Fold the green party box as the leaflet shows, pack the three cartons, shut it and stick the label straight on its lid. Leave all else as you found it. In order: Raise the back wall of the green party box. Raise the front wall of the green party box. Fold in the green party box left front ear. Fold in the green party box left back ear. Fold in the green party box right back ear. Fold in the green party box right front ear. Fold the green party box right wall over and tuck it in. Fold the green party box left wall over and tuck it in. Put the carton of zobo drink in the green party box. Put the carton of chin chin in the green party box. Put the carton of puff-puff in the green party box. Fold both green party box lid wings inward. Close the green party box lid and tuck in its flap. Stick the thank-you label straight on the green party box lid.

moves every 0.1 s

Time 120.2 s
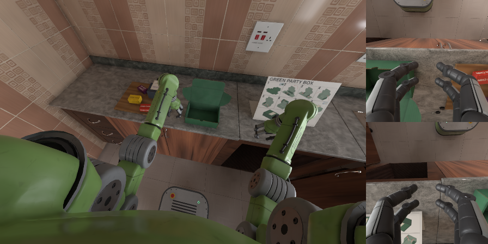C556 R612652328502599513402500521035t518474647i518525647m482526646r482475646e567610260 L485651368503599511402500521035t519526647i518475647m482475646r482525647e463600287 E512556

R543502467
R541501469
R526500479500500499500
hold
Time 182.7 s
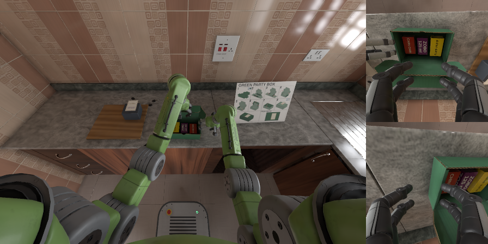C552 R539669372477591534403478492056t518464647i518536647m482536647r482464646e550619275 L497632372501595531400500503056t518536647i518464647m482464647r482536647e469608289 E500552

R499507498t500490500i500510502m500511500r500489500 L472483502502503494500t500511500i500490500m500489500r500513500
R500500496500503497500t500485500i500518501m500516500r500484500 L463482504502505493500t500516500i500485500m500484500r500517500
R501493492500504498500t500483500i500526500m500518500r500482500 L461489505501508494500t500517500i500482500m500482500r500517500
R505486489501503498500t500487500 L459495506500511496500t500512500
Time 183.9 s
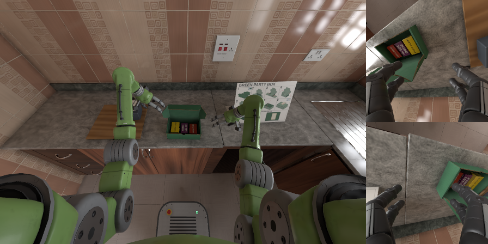C552 R562653370468591527407476472100t518442647i518558647m482558647r482443647e560611280 L456632383531592524414516548100t518558647i518442646m482443647r482558647e445605298 E500552

R513475540504480502500 L489521530503511495500
R501483545505482501500 L490523532503510495500
R490491548506484501500 L490523534503510495500
R480499549506486501500 L491523535503511496500
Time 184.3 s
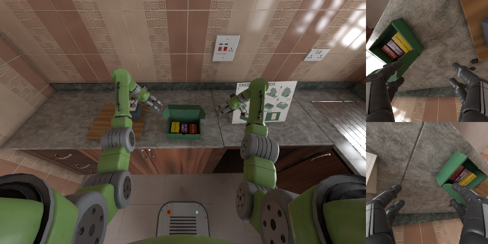C552 R563646388459588522419475447100t518442647i518558647m482558647r482443647e567600300 L452641396541589520424521562100t518558647i518442646m482443647r482558647e439602309 E500552

R476502547506487501500 L491521532503510496500
R482503530504492500500 L494513519503506498500
R492501511 L498504506
hold
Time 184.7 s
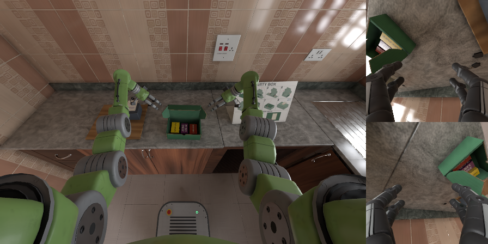C552 R557647400455587520427477436100t518442647i518558647m482558647r482443647e567593311 L450647404546587517432522570100t518558647i518442646m482443647r482558647e436595316 E500552

hold
hold
R500501499501500500500
R499501500 L501501499
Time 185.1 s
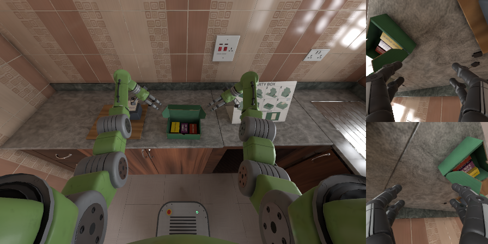C552 R557646401455587522427478436100t518442647i518558647m482558647r482443647e566594312 L450647405546587519431521569100t518558647i518442646m482443647r482558647e436596318 E500552

L501500498
L501499497
hold
hold
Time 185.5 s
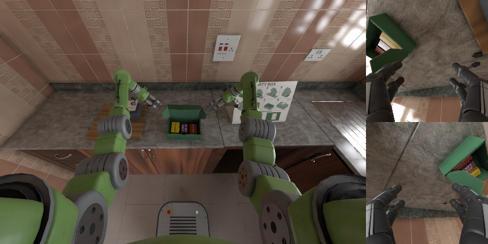C552 R557647401455587522427478436100t518442647i518558647m482558647r482443647e566594311 L450647405546587519431521569100t518558647i518442646m482443647r482558647e436596316 E500552

hold
R486499496 L514499494500500499500
R473499495 L526498491
R470498494 L527498491
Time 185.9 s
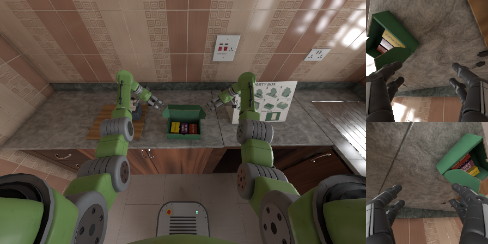C552 R551647400455587522426478436100t518442647i518558647m482558647r482443647e564596310 L455647403546587519431522569100t518558647i518442646m482443647r482558647e439599315 E500552

R477497494 L520497493
R481497495 L517498494
R483498496 L516498495
R484498497 L515498496
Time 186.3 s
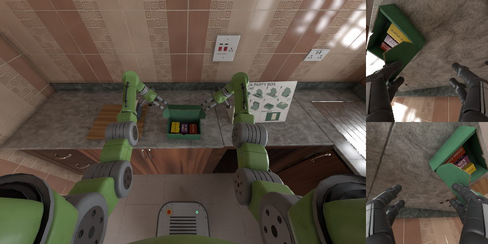C552 R543646399455587522426478436100t518442647i518558647m482558647r482443647e559598308 L463646402546587519431522569099t518558647i518443647m482443647r482558647e443601313 E500552

R486498496 L513499495
R490500493501500500500 L509501492501500500500
R493503490502500500500i500504499 L506503488502500500500i500495500
R496506485504500500500i500505499 L504506484504500499500
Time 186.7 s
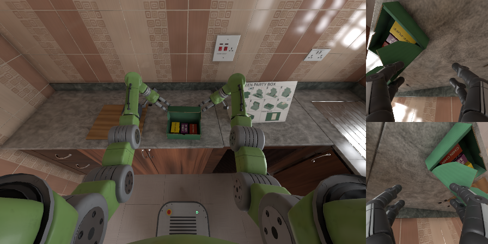C552 R539646397456587523427479435096t518442647i518554647m482558647r482443647e557600305 L466646399546587520431521570096t518558647i518446647m482443647r482558647e444604310 E500552

R497509481505500500500i500507499 L502509481505500499500i500493500
R497512480506501500500i500508499 L501512480506499499500i500492499
R498512480507501500500i500509499 L501512480507499500500i500491499e502529474
R498514481507500500500 L501513481507500500500i500490499
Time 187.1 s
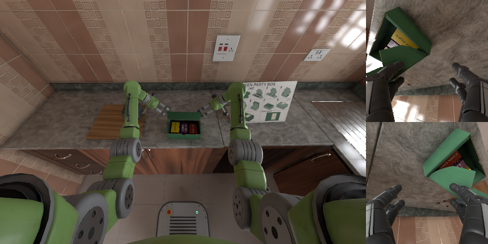C552 R539650390456585530426485434096t518442647i518554647m482558647r482443647e556609295 L466650392547584527431515571096t518558647i518446647m482443647r482558647e445615300 E500552

R498514481507500500500i500510498 L501514481507500499500i500489499
R498514481507500500500 L501514482507500499500i500489498
R499513482507501500500i500509498 L501514483506500500500i500490498m500499500
R499509488 L500509488504500500500
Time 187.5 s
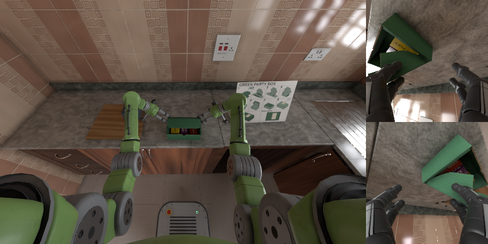C552 R538654383456581538426492433100t518442647i518558646m482558647r482443647e555617284 L466654386547581534432509573101t518558647i518441647m482443647r482558647e445623290 E500552

hold
Ri500507499
R499501500500500500500 L501502500500499500500
hold
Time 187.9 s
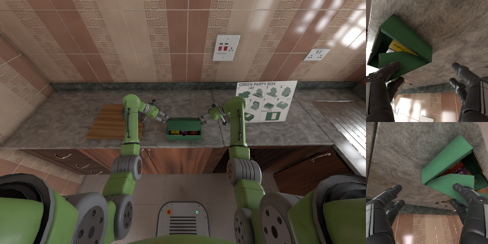C552 R538656383456581539426493433102t518442647i518560646m482558647r482443647e555618283 L466655385547581535432508573103t518558647i518439646m482442647r482558647e445625288 E500552

Li500496499
Ri500504500 Li500497499
R500500498t500503500i500499500m500498500r500503500 L501500498i500498499m500499499
R500500494500499500500t500505500i500494501m500496500r500505500 L500500491501499500500
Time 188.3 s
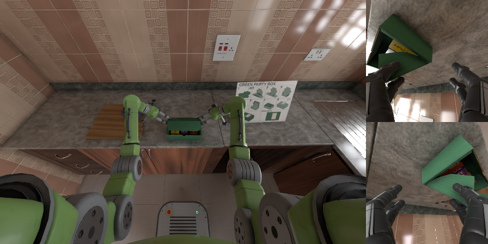C552 R538655382456581539427493433100t518443647i518559646m482557647r482444646e555619282 L466656384547581536432508573102t518558647i518440646m482443647r482558647e445625288 E500552

R503499490m500496500r500505500 L499500485501498500500i500498500
R513493496500499500500i500494500m500496500r500505500 L497499487i500498500m500497500
R522486505i500496500m500496500 L497499494i500499500
R521484508500499499500t500501500i500497500m500497500 Li500501500
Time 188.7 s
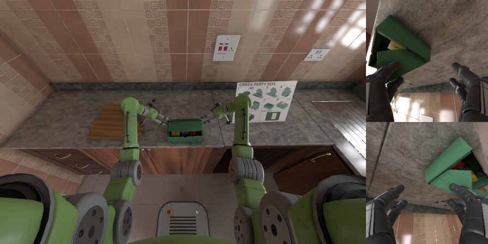C552 R544652383456581539427493432090t518447647i518552647m482552647r482449646e557617284 L465655381547580537430507571103t518558647i518439646m482441646r482558647e446627285 E500552

R513487502499497497500t500502500i500498500
R503485492497493493500i500495500m500496500r500505500
R496479483495489489500t500509500i500485500m500485500r500515500 Li500501501
R489473473493483484500t500502500i500497500m500497500r500503500 Li500502501
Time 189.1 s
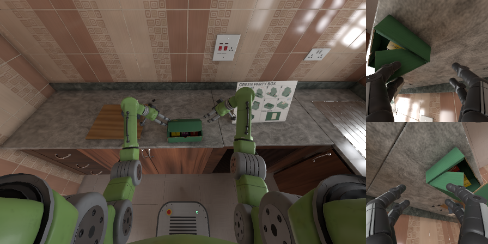C552 R545646378461587530435497424076t518452647i518544647m482543647r482457647e557613285 L465656381547580537430508571102t518558647i518440646m482441646r482558647e445627284 E500552

R485469468491479480500i500504500m500504500r500496500 Lm500501500
R478474471491479480500r500491500
R470483478492480483500t500498500
R459494486493480487500
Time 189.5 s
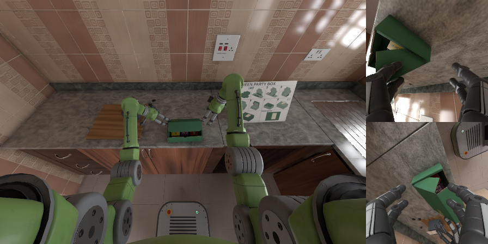C552 R536637368479597511460502409084t518450647i518550647m482550647r482450647e550603288 L465656381546580537430507571101t518558647i518442647m482442646r482558647e445627284 E500552

R450500491493480488500 Lm500499500
R444504492494480489500
R444505492494480489500
R451506493495482490500
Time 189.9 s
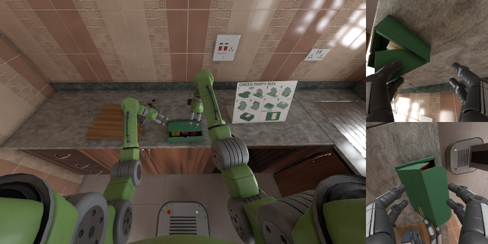C552 R514639364494600498487497401085t518450647i518550647m482550647r482450647e538598292 L465656381546580537430508571101t518558647i518442647m482442646r482558647e446627284 E500552

R462508494495485492500 L500499498
R476512496494490496500
R487516498492496499500 L500499498
R495522500490499500500 L494497501500500500500
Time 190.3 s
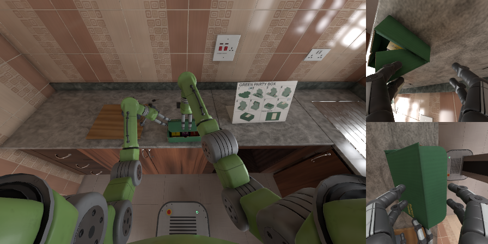C552 R505645363500599487498487401085t518450647i518550647m482550647r482450647e531595298 L465656381546580537430508571101t518558647i518442647m482442647r482558647e446627284 E500552

R500524500490500501500 L488496503499499500500
R501516500494500501500 L487499502496495498500
R501506499 L490504498492489495500
L491510492487482492500
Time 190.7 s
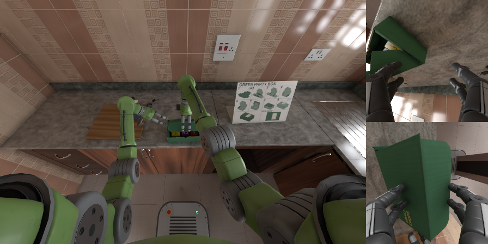C552 R505650363500598480499480402086t518449647i518551647m482551647r482450647e530595302 L460656381546581535424516562101t518558647i518442647m482442647r482558647e444626285 E500552

Rm500499500 L491514489483476491500
Rt500501500 L490517489481474490500
L491517490482475490500
L496515492486481493500
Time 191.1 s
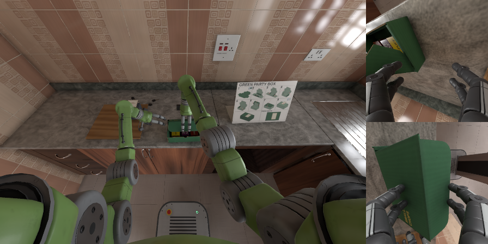C552 R505650364500598480499480402086t518448647i518551647m482551647r482449647e530595303 L456664377546583531412540525101t518558647i518442647m482442647r482558647e443625283 E500552

L501513495491488496500
Rt500502500 L509512497
L514514498
L511509498500500500500
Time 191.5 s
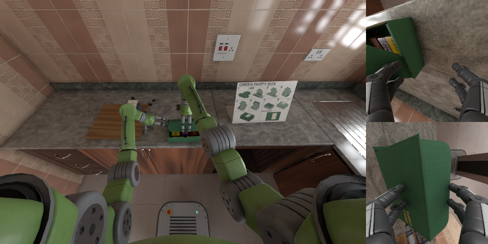C552 R505650364500598480499480402086t518449647i518551647m482551647r482449647e530595303 L459669376546584529411543517101t518558647i518442647m482442647r482558647e444627282 E500552

Rm500499500 L505503499
Rt500503500 L501499499
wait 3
Rm500498500
L501498499
Rt500503500
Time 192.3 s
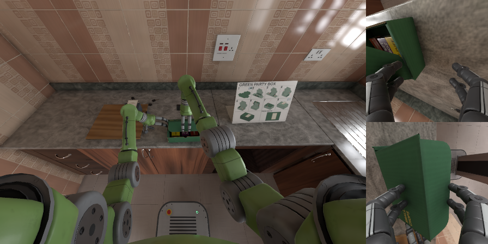C552 R505650363500598480499480402086t518449646i518551647m482551647r482449647e530595302 L460669376546584529411543517101t518558647i518442647m482442647r482558647e444627282 E500552

hold
hold
R502501497499499500500 L501501490500497500500
R503501496499498500500 L503503482500495500500
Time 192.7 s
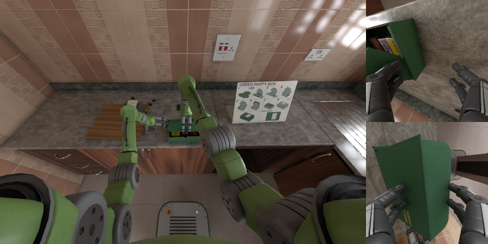C552 R505651363500598480500480402085t518450646i518551647m482550647r482449647e530595302 L460670374546584530411543515101t518558647i518442647m482442647r482558647e445628280 E500552

R503502494499498500500t500503500 L503505482501495500500
R503502494500497500500m500501500 L503505488501497500500
R503502495500497500500 L502508494
R503503496500497500500m500501500 L501510498
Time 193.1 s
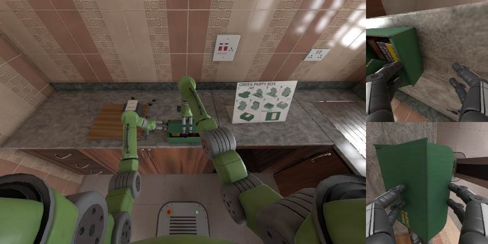C552 R506651362501598480503480402084t518451646i518551647m482550647r482448646e530596302 L461673371544583533411543511100t518558647i518442647m482442647r482558647e446631274 E500552

R502507499504498500500t500501501r500501500 L500508500
R502510501509499501500
R501511503509500501500r500501500
R501509504508500501500t500499500i500499500r500501500 Li500504501
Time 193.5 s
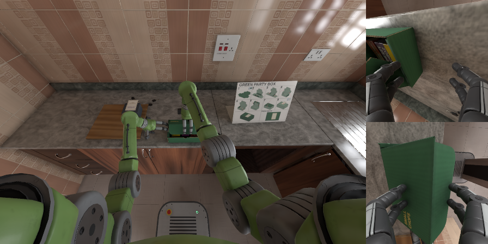C552 R506655364501600490505490401084t518452647i518552647m482551647r482449646e531603298 L460674371545583533411544512103t518558647i518439646m482442647r482558647e446631275 E500552

R501509506506500500500
R501510506506500500500t500499500i500498500m500499500 Li500505501
R500509507505500500500t500499500
R500509507504500501500t500499500 Li500505501
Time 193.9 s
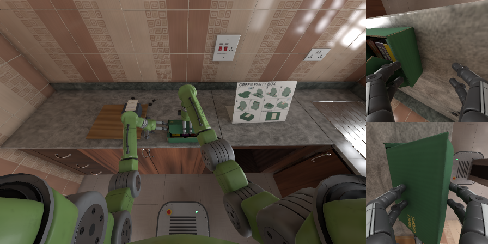C552 R506658366501600497505497400085t518450647i518551646m482551647r482450646e531608296 L460674371545583533411544512102t518558647i518440646m482442647r482558647e446631275 E500552

R500508507504500501500 Li500506501
R500508505504500501500
R500509502506500500500i500497500 Li500506501
R500509499508500500500 Li500506501
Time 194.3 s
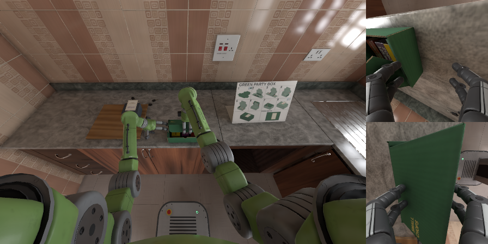C552 R506662368500600504505504400086t518450647i518552646m482551646r482449646e531611295 L460674371545583533411544512102t518558647i518441646m482442647r482558647e445631275 E500552

R501509496509500501500
R501509495509500501500 Li500506501
R501508494507500500500i500497501r500500501
R501508492504500500500t500501500r500501501 Li500507502
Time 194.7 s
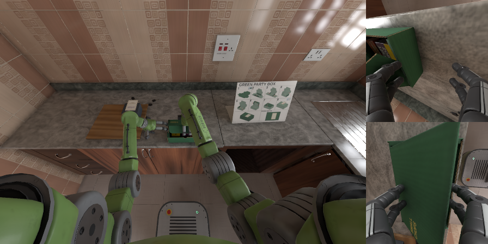C552 R506664367499599516505516401089t518447646i518551646m482551647r482446646e533618288 L460674371545583533411544512101t518558647i518441646m482442647r482558647e445631275 E500552

R501508490498500500500i500496501r500503501
R501508488493500500500t500504500r500505501
R501508486489500499500t500509500i500495500m500495500r500509501
R502510486486500499500t500515501i500491500m500491500r500516502 Li500508501
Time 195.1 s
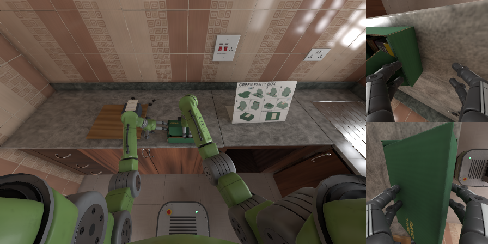C552 R506664364499599510504510401097t519439645i518552647m482551647r482438645e533618287 L460673371545583533411544512101t518558647i518441647m482442647r482558647e445631275 E500552

R502512487488500499500i500491500
R502515489491499499500t500516502i500490500m500490500
R501510494t500510501i500491500m500493500r500516502
R501511494t500512501i500490500m500492500r500517502
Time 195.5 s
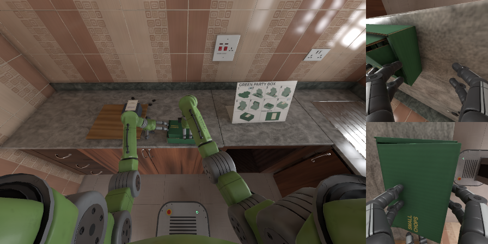C552 R506666362500600505504505400086t519446646i518548647m482545647r482441646e533617288 L460673371545583533411544512100t518558647i518442646m482442647r482558647e445631275 E500552

Ri500489500m500491500r500519502
Rt500514500i500487499m500490499r500521501
Rt500515500i500486499m500489499r500523501
Rt500516500m500489499r500524501
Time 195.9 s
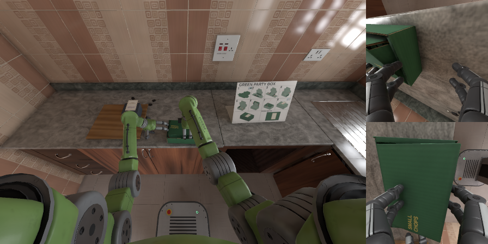C552 R506667362500600506504506400082t519446646i518545647m482542647r482441646e533618287 L460673371545583533411544512100t518558647i518442646m482442647r482558647e445631275 E500552

Rt500512501i500493500m500495500r500519502
Rt500509501i500497500m500499500r500515502
Rt500507501i500500499m500502500r500512502
Rt500506501i500501500m500503500r500511502 Li500506502
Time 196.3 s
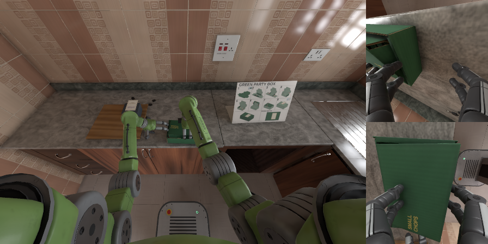C552 R506667362500600505504505400085t519446646i518547647m482545647r482441646e533618287 L460673371545583533411544512100t518558647i518442646m482442647r482558647e445631275 E500552

Rt500506501i500501500m500503500r500510502
Rt500505500m500502500r500509501
Rt500506500r500510501
Rt500510500i500492500m500494500r500515501
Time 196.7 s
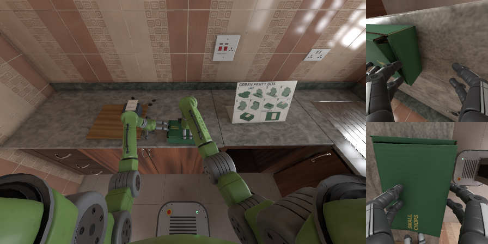C552 R506668361500600504504504400089t519445646i518550647m482548647r482440646e533618287 L460673371545583533411544512100t518558647i518442647m482442647r482558647e445631275 E500552

R500502497496502500500t500514500i500486499m500488499r500521501
R499495498496505500500t500518500i500480499m500482499r500527501 Li500507501
R499490499496507500500t500515500i500482499m500484499r500524501
R499491499497506500500t500506501i500490500m500491500r500513501
